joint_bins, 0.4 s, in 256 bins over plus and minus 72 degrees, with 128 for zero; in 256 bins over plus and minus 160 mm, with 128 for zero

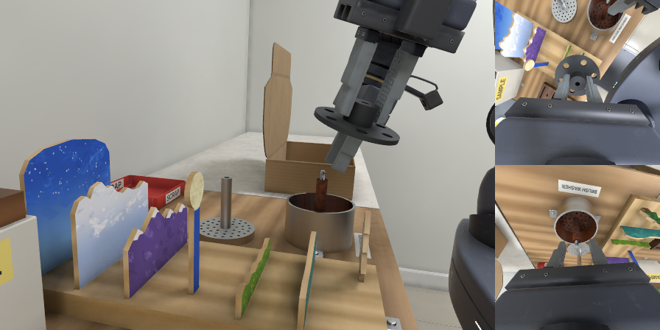R joints 28 4 56 133 -43 39 41, 352 -124 137, 37 10 -92, -26 97 0, 46. L joints -80 -1 -38 119 -24 60 165, 326 70 231, 28 -13 -95, -88 -43 -20, 30. Torso joints 450. Base. Camera 338 478 246, 26 -94 -21, -96 -27 4

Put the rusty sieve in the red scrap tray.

128 141 128 129 106 128 146 87 128 128 128 128 128 128 128 0 129 128 128 128
